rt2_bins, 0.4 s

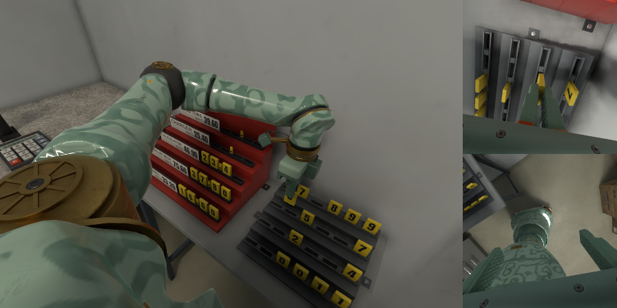R 313 -153 427, 0 0 -100, 0 -100 0, 110. L 461 307 129, 0 0 -100, 95 30 1, 7. Base. Head 56 38. Camera 120 71 552, 44 65 -62, 83 -56 0

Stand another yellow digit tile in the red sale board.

0 128 128 128 128 128 128 0 106 176 155 128 128 128 255 128 128 128 128 128
